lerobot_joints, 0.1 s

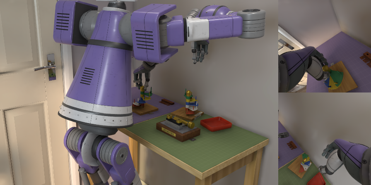R joints 116 61 -97 133 60 -78 76, 430 -171 1106, 0 0 -100, 100 0 0, 35, tips 15 22 124, 24 72 125, 7 72 125, -10 40 66. L joints 93 23 -106 107 62 -110 163, 403 115 928, 1 0 -100, -25 -97 0, 20, tips 16 -27 124, 24 -62 126, 6 -62 126, -10 -40 66. Torso joints 506. Base. Camera -917 -731 1420, 79 52 -32, 55 -83 1
{"right_j1.pos": 115.6, "right_j2.pos": 60.5, "right_j3.pos": -97.1, "right_j4.pos": 132.6, "right_j5.pos": 59.7, "right_j6.pos": -77.6, "right_j7.pos": 76.2, "right_grip.pos": 37, "right_thumb_x.pos": 15.4, "right_thumb_y.pos": 21.6, "right_thumb_z.pos": 124.1, "right_index_x.pos": 23.7, "right_index_y.pos": 72.0, "right_index_z.pos": 125.3, "right_middle_x.pos": 6.7, "right_middle_y.pos": 72.0, "right_middle_z.pos": 125.1, "right_ring_x.pos": -9.7, "right_ring_y.pos": 40.3, "right_ring_z.pos": 66.1, "left_j1.pos": 93.1, "left_j2.pos": 23.3, "left_j3.pos": -105.8, "left_j4.pos": 106.8, "left_j5.pos": 61.9, "left_j6.pos": -109.7, "left_j7.pos": 162.9, "left_grip.pos": 21, "left_thumb_x.pos": 15.5, "left_thumb_y.pos": -27.5, "left_thumb_z.pos": 124.4, "left_index_x.pos": 23.9, "left_index_y.pos": -62.4, "left_index_z.pos": 125.8, "left_middle_x.pos": 6.4, "left_middle_y.pos": -62.5, "left_middle_z.pos": 125.8, "left_ring_x.pos": -10.0, "left_ring_y.pos": -40.1, "left_ring_z.pos": 65.9, "t1.pos": 506.2, "forward.pos": 0.0, "left.pos": 0.0, "turn_left.pos": 0.0}

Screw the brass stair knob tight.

{"right_j1.pos": 115.5, "right_j2.pos": 60.5, "right_j3.pos": -97.2, "right_j4.pos": 132.6, "right_j5.pos": 59.6, "right_j6.pos": -77.6, "right_j7.pos": 76.2, "right_grip.pos": 37, "right_thumb_x.pos": 15.3, "right_thumb_y.pos": 22.1, "right_thumb_z.pos": 123.8, "right_index_x.pos": 23.6, "right_index_y.pos": 72.0, "right_index_z.pos": 125.2, "right_middle_x.pos": 6.7, "right_middle_y.pos": 72.7, "right_middle_z.pos": 125.1, "right_ring_x.pos": -9.7, "right_ring_y.pos": 40.3, "right_ring_z.pos": 66.2, "left_j1.pos": 94.4, "left_j2.pos": 24.3, "left_j3.pos": -107.8, "left_j4.pos": 109.5, "left_j5.pos": 59.4, "left_j6.pos": -107.1, "left_j7.pos": 158.5, "left_grip.pos": 5, "left_thumb_x.pos": 15.5, "left_thumb_y.pos": -34.5, "left_thumb_z.pos": 123.4, "left_index_x.pos": 22.9, "left_index_y.pos": -59.4, "left_index_z.pos": 124.8, "left_middle_x.pos": 6.4, "left_middle_y.pos": -60.5, "left_middle_z.pos": 124.8, "left_ring_x.pos": -10.0, "left_ring_y.pos": -40.0, "left_ring_z.pos": 65.8, "t1.pos": 506.7, "forward.pos": -0.1, "left.pos": 0.1, "turn_left.pos": 0.0}
